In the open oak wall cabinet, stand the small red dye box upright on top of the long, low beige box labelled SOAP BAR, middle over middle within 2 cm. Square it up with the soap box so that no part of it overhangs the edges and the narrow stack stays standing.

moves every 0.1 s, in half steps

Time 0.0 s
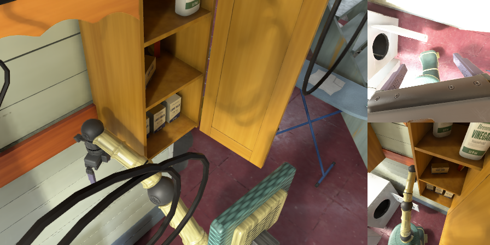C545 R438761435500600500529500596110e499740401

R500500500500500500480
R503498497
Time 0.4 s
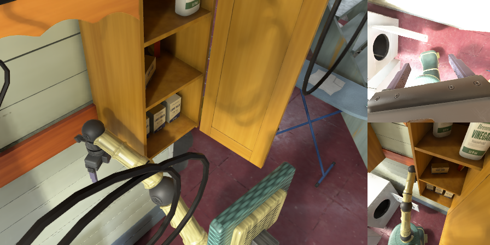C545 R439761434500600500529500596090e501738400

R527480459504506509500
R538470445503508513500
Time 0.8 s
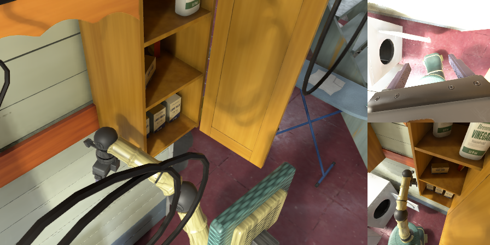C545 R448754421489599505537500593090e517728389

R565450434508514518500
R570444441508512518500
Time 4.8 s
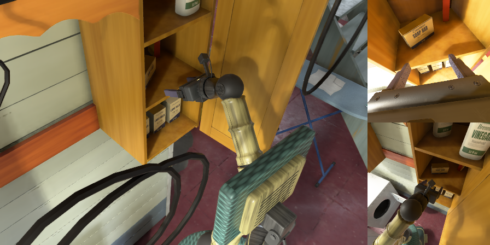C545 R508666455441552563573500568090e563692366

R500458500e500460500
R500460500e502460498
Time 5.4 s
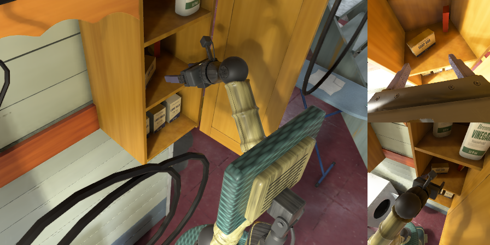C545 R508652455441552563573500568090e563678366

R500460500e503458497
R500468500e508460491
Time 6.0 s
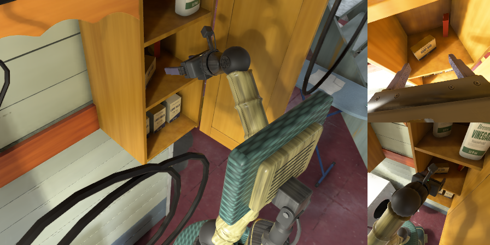C545 R508646455441552562573500568090e564669365

hold
hold
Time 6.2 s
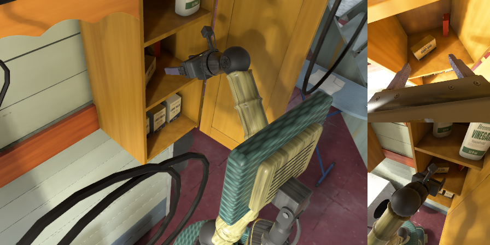C545 R508646455441552563573500568090e564669365

R498500508502500500463
R494502517502502500500
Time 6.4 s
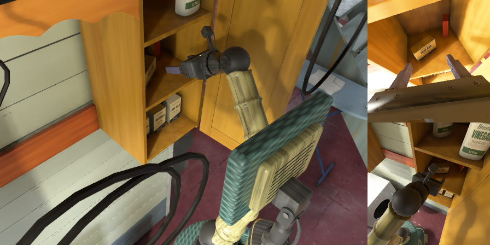C545 R508646456441551563573500568070e564669365

R489508532502504500500
R486510548502506500500
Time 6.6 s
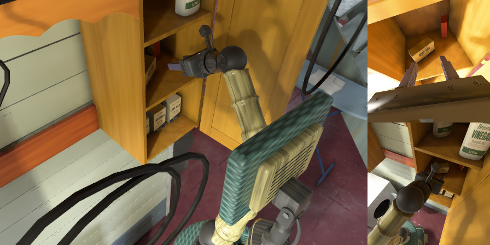C545 R506647460443551564574500567053e563669366

R477516567502508500500
R473518580502510502500
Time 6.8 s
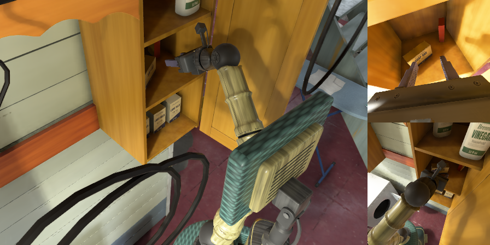C545 R504649468445550567577499564053e559668369

R470520590502510502500
R470522592503510503500
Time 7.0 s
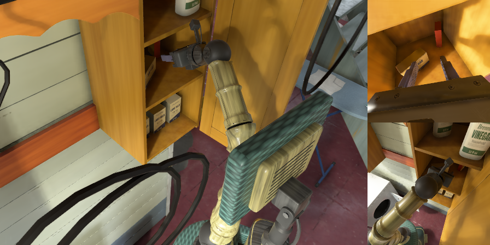C545 R500651478447549569579500561053e553667375

R470522590503510503500
R474518584503510503500
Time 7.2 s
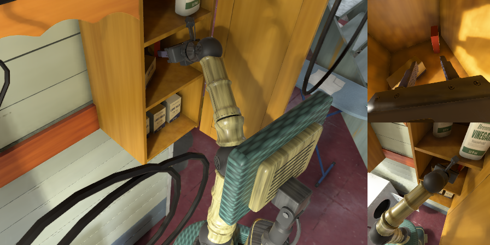C545 R497654488449548571581500558053e546667380

R475518577503510503500
R475516566503508503500
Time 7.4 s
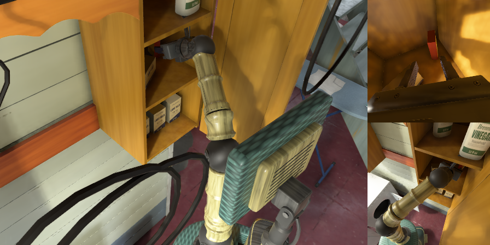C545 R494656496451547573583500555053e541668385

R480514557504508501500
R482512547502506500500
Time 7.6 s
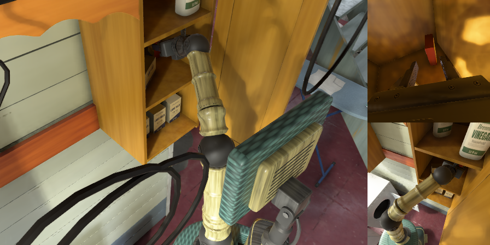C545 R492658502453546575585500553053e536669390

R485508534502504500500
R491506521
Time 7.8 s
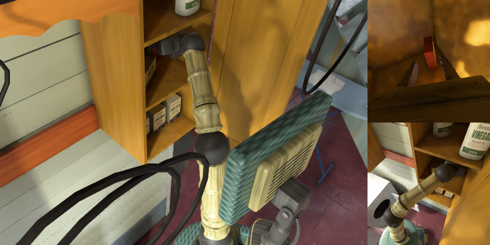C545 R490659506454546576585499552053e533670393

R496502507
hold
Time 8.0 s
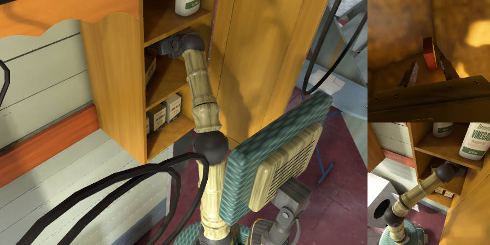C545 R490659506454545576585499552053e532671394

hold
hold
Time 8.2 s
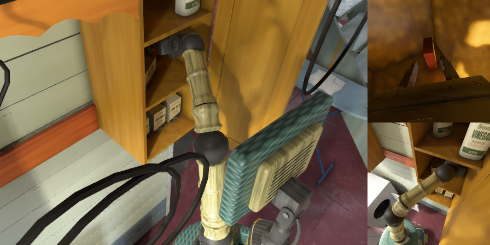C545 R490659506454545576585499552053e533671394

R499502506500502500500
R497504514
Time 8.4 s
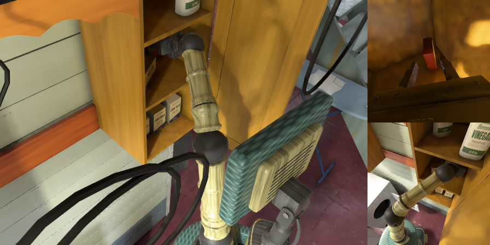C545 R490659507454545577586499552053e532671394

R491508523500502500500
R486512528500504500500
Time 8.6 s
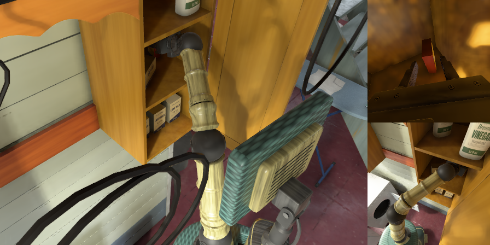C545 R489660510455545577586499551053e531671396

R484512527
R487508522498502500500
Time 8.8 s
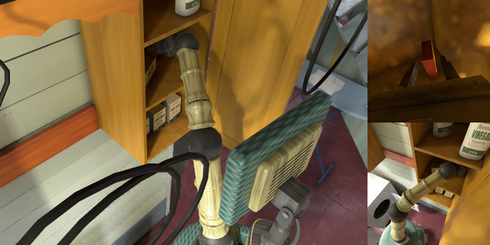C545 R487662512456546577587499550053e529673399

R492506517498502500500
R493504515498502500477
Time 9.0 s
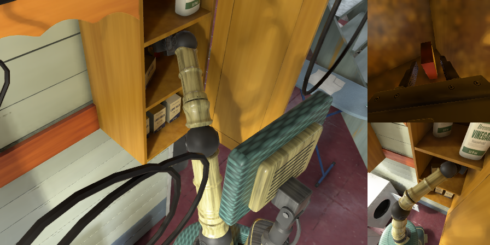C545 R486662514457546577587500549053e527674401

R494502511500502500500
R496502507500502500500
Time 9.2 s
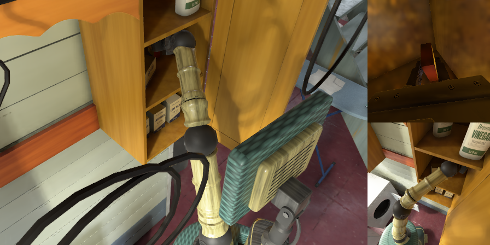C545 R485663515457547577587500549030e526674403

R499500504
hold
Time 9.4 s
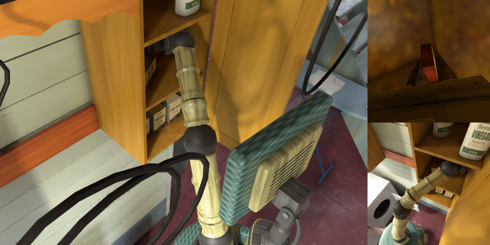C545 R485663516457547578588500548030e526675404

hold
hold
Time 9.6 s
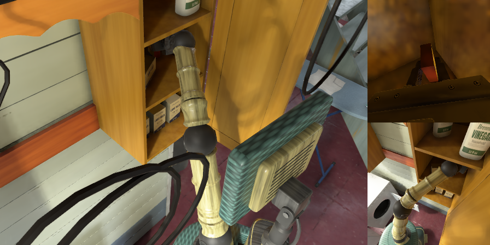C545 R486663516457547577588500548030e526675404

hold
hold
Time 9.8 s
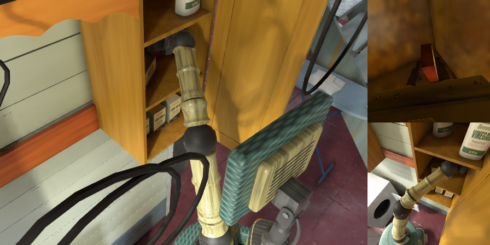C545 R485663516457547578588500548030e526675404

R500500500500500500497
hold
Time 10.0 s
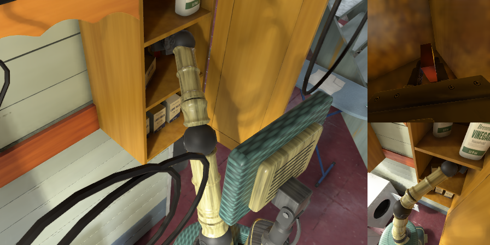C545 R485663516457547577588500548027e526675404

R500500498500500500497
hold
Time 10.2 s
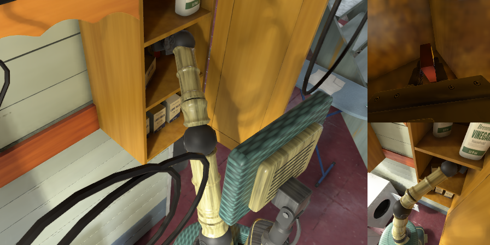C545 R485663516457547578588500548025e526675403

hold
hold
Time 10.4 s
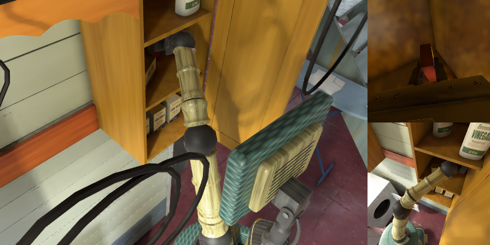C545 R485663515457547578588500548025e526675403

R502494498500502500500
R506488493502504500500
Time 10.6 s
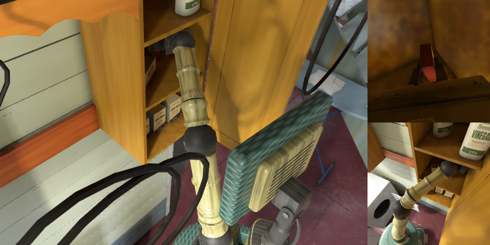C545 R486662515458547578588500547025e526675403

R510486480504510501500
R517486469505516503500
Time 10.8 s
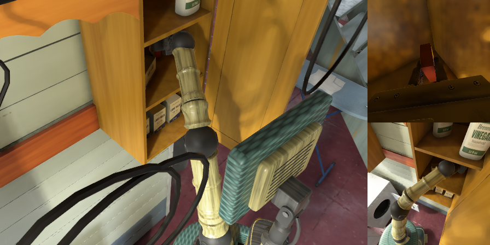C545 R487661513462545581590499543025e526673400

R523488458505522503500
R529490453505524503500
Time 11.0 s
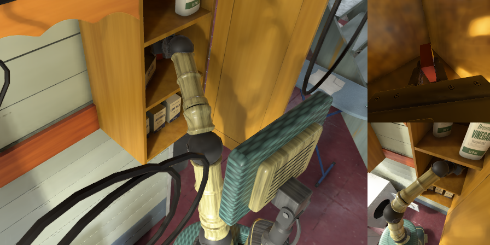C545 R490659508468543585594500535025e528671393

R529494449504526501500
R531498449502528500500
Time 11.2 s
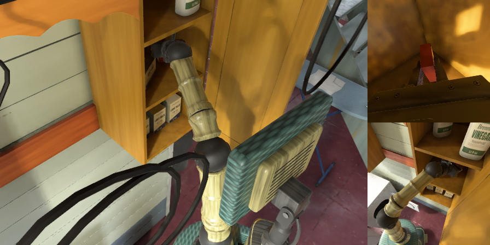C545 R493659502476541588597500526025e533669386

R532500446498528500500
R533502444494530499500
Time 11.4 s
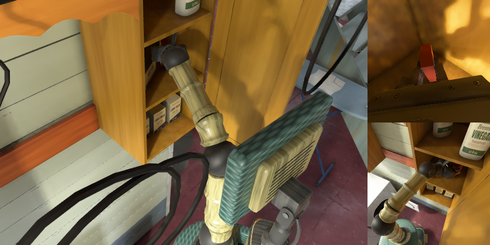C545 R496659496486542590599500516025e538668382

R535502442494532499500
R535502440494532499500
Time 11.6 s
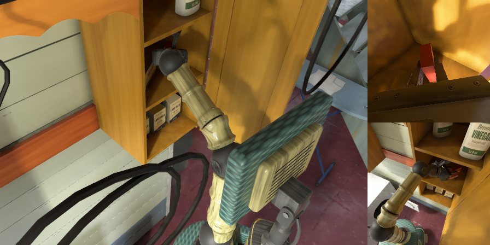C545 R500659489496544590600500504025e544668380

R533500442494530499500
R527500449496528499500
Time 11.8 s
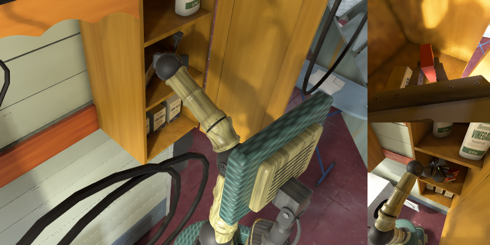C545 R503659483506545589600500493025e547667380

R521502461496520499500
R513502476498512500500
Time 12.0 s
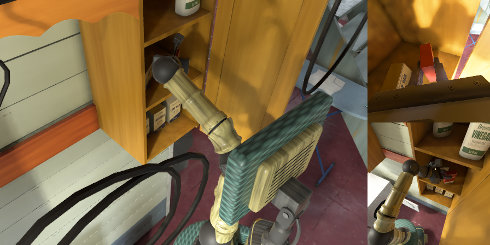C545 R505659480511546588599500488025e549667379

R507500487498506500500
hold
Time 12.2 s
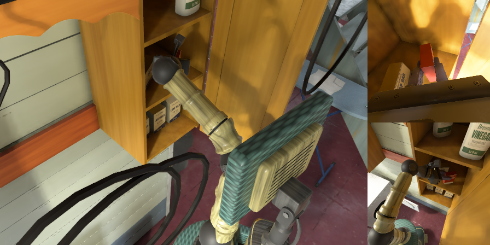C545 R506659479513547588599500485025e550667379

R500500500500502500500
hold
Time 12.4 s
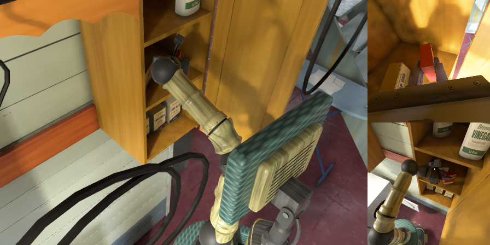C545 R506659479514546588599500485025e549667379

R500500500
hold
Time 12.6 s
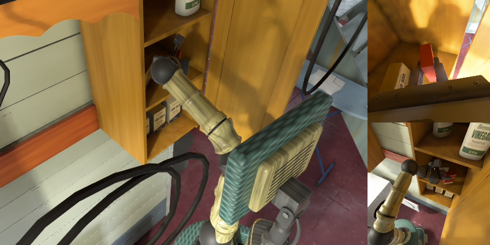C545 R506659479514546588599500485025e549667379

R500502498
R498508498500498500500
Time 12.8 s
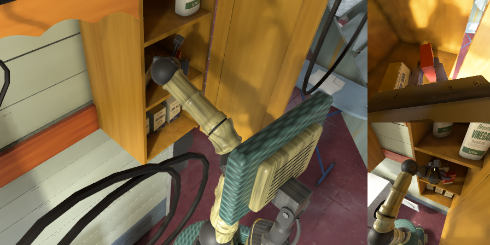C545 R506660478514546588599500485025e549667379

R498510498
R500510500
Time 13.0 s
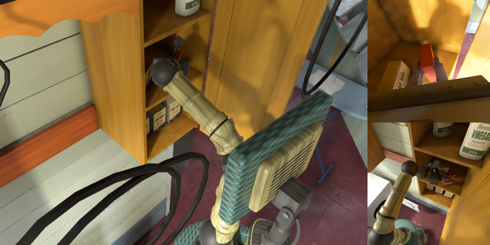C545 R506661478513546588599500485025e551667379

R500510500
R500508500498500500540
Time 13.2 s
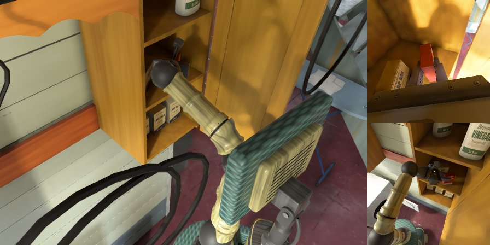C545 R505662478513546588599500485025e551667379

R500504500500500500540
R502502500500500500540
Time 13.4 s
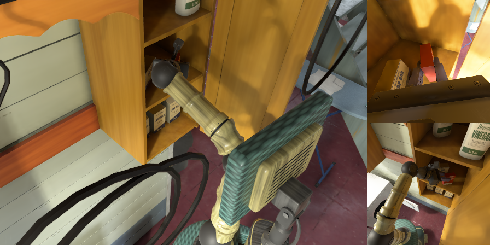C545 R505662478513546588599500485025e551667379

R502502500500500500540
R500502500500500500540
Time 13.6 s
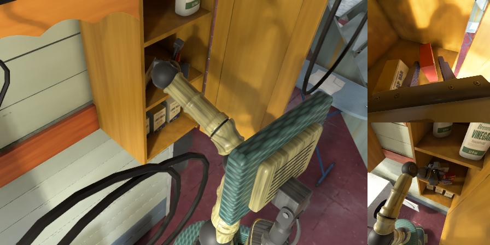C545 R506663478513546588599500485055e552667379

R500500500500500500540
R500498500500500500535
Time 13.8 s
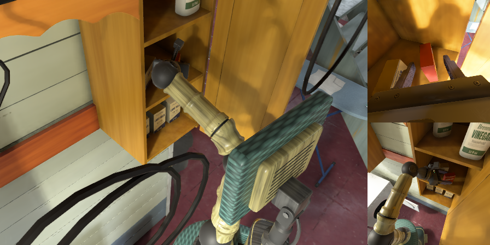C545 R506663478513546588599500485067e552668379

hold
R500500500
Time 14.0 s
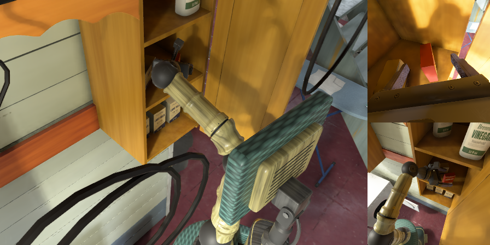C545 R505663478513546588599500485099e551667379

hold
hold
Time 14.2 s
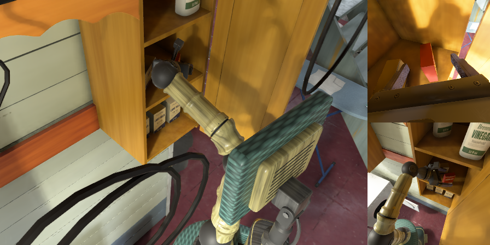C545 R506663478513546588599500485099e552667379

hold
R500500502500494500500
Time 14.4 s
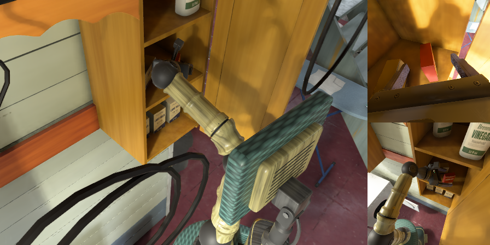C545 R505663478513546588599500485099e552667379

R499502504500486500500
R499502506502478500500
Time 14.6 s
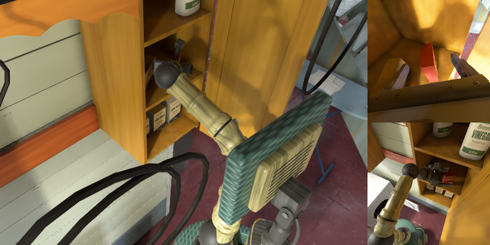C545 R505663479509546588600500490099e554668379

R499502506504470501500
R496504507504466501500
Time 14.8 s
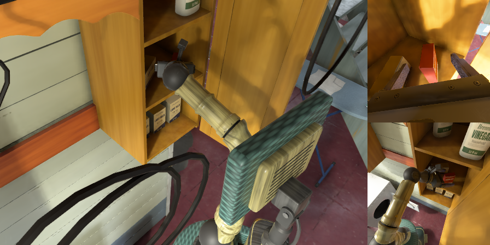C545 R505663480496545589600500505099e560668379

R496504507504466501500
R496504507504466501500e546510498
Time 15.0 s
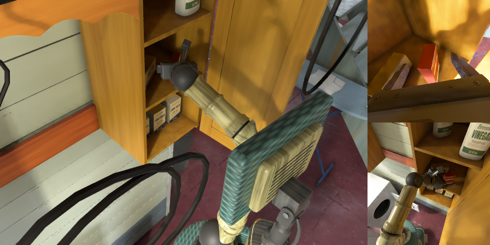C545 R504664480484544589598500517099e566669379

R497506505502466500500e535508489
R497504503502466500500e522504482
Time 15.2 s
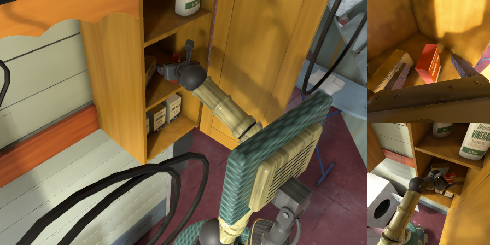C545 R504665481473543586595500530099e569670378

R495504503504466501500e511502478
R495504503504466501500e505500478
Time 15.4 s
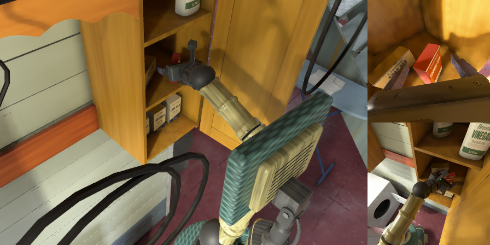C545 R503665482462541583591500542099e571670376

R495504503504466501500e504500489
R495504503503466503500e505502497
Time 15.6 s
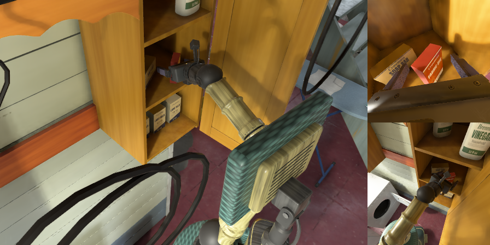C545 R503666482452540578585500553099e571670374

R498504502502464502500e505502505
R496504501502464502500e505502513
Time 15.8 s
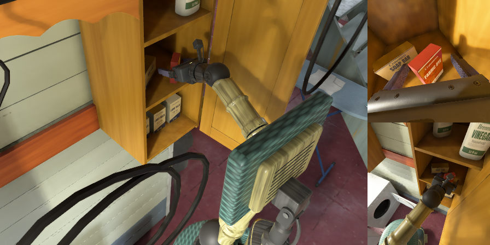C545 R503666482441539571577500564099e572671375

R494504501503466503500e508502520
R496502501503470503500e508502522
